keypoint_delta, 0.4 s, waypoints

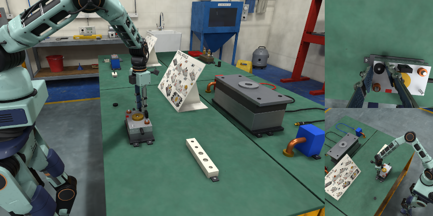R -103 456 968, 0 100 0, 60 0 -80, 37. Base. Camera 552, 0 43 90, 100 0 0

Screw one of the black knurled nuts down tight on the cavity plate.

R499501500524499471478499528 B500500500
